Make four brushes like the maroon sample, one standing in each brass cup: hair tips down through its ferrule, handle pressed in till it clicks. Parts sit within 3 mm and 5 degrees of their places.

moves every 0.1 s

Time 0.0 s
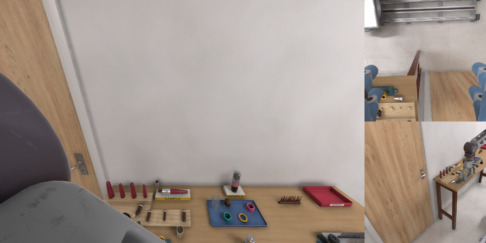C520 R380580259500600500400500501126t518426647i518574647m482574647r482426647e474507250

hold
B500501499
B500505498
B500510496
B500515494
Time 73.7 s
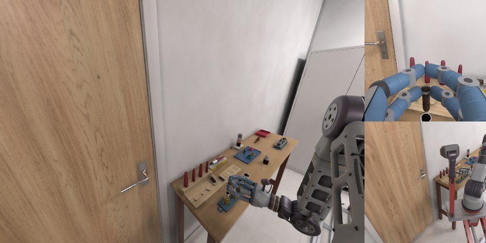C520 R559617360421501561561500579000t518493646i518506646m482513647r482488647e603522312

R500505499
R500507499
R500507499
R500507499
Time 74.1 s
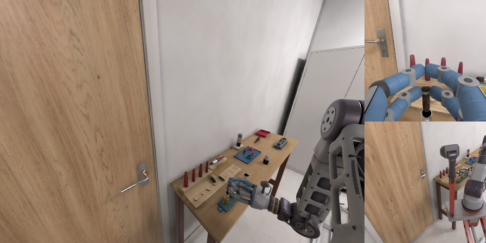C520 R559620359421501561561500579000t518493646i518506646m482513647r482488647e604524313

R500508499
R501511500
R501514500
R500516500
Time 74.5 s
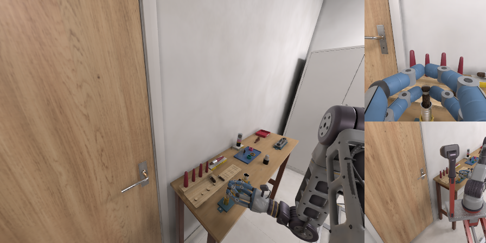C520 R560625359421501561561500579000t518493646i518506646m482513647r482488647e606529315

R500515500
R500509500
R500503500
hold
hold
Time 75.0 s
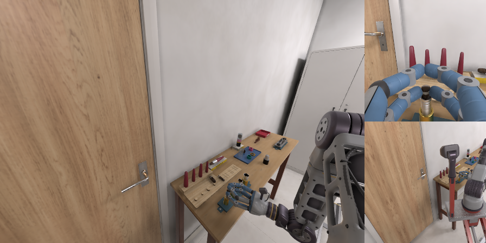C520 R560628359421501561561500579000t518493646i518506646m482513647r482488647e607532317

hold
R500501500t500499500i500501499m500496498r500504498
Rt500494500i500507500m500501499r500498499
Rt500490501i500511501m500505500r500494500
Rt500490501i500511501m500505500r500494500
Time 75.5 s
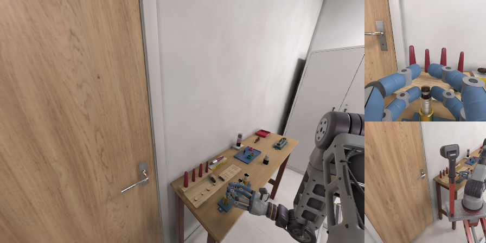C520 R560628359421502561561500579012t518485646i518513646m482515646r482485647e607533317

R500499500i500507501m500505500r500495500
R500492501m500502500r500498500
R500485502499500499500
R500483507495501495500
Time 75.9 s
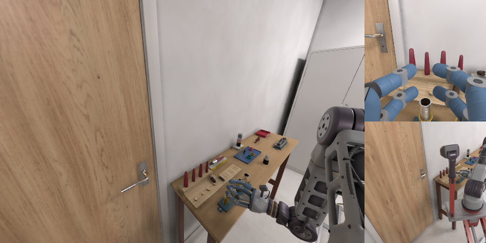C520 R560624360421503561561501579021t518481647i518518647m482518647r482482647e606529316

R499487512491502491500
R499495517489502489500
R499503519487502488500
R499507520487502486500
